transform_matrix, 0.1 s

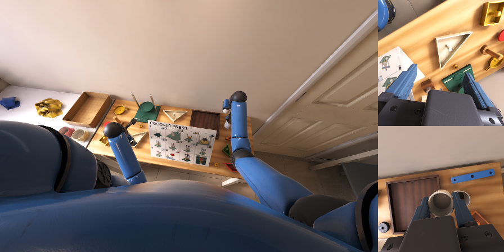R 682 -172 207, 41 3 -91, 4 -100 -2, 46. L 361 422 207, 26 19 -95, 57 76 30, 94. Base. Camera 96 9 913, 49 8 -87, 15 -99 0
right matrix: 0.911 0.036 0.410 0.682 0.027 -0.999 0.029 -0.172 0.411 -0.015 -0.912 0.207; gripper: 0.046
left matrix: -0.781 0.570 0.256 0.361 0.618 0.763 0.187 0.422 -0.089 0.304 -0.948 0.207; gripper: 0.094
base: 0.000 0.000 0.000

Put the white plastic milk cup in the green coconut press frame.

right matrix: 0.911 0.036 0.410 0.682 0.027 -0.999 0.028 -0.172 0.411 -0.015 -0.912 0.208; gripper: 0.039
left matrix: -0.781 0.570 0.256 0.361 0.618 0.764 0.185 0.422 -0.090 0.303 -0.949 0.206
base: 0.000 0.040 -0.001
